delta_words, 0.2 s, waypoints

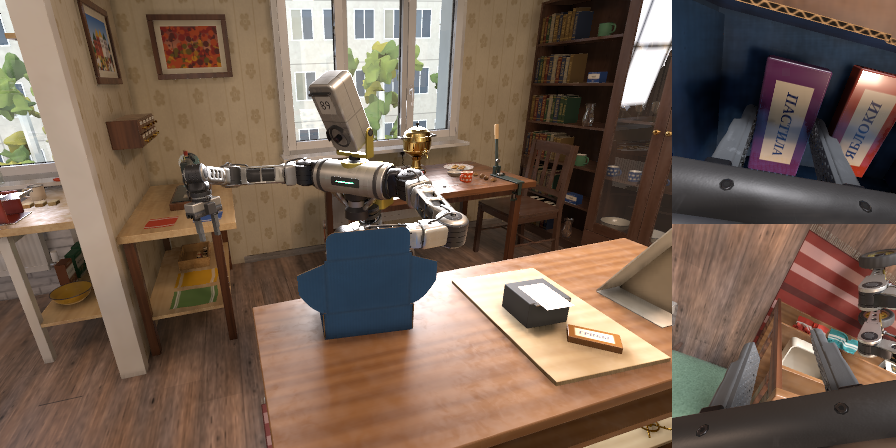R -445 473 1185, 7 100 -5, 55 0 84, 50. L 10 596 903, 0 100 0, 99 0 14, 49. Base. Camera 636, -1 36 93, 100 4 0

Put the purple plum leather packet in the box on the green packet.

R right 0 L right 1 down 6 open 16 B500500500
